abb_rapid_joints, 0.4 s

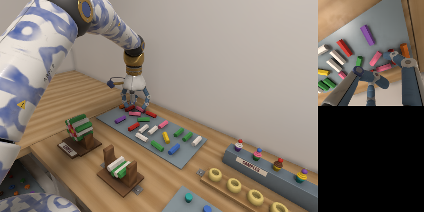R joints -18 49 -7 67 6 64 -12, 628 142 875, 0 0 -100, 92 39 0, 58, tips 0 29 103, 36 21 147, -35 21 147. Torso joints 481. Base. Camera 81 -240 1252, 79 39 -48, 47 -88 7
MoveAbsJ [-18.1,49.2,-7.2,66.8,5.8,64.3,-12.4], vmax, fine, tool0;
g_MoveTo 57.8;
Set_thumb [0.0,28.6,102.7];
Set_index [35.6,20.7,147.2];
Set_middle [-35.4,20.5,146.9];
Set_torso [480.8];
Set_base [0.0,0.0,0.0];

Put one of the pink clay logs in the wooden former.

MoveAbsJ [-18.1,50.4,-7.0,68.4,5.9,61.6,-12.5], vmax, fine, tool0;
Set_thumb [0.0,28.6,101.8];
Set_index [35.2,21.4,147.2];
Set_middle [-35.4,20.6,146.8];
Set_base [0.0,-0.2,0.0];
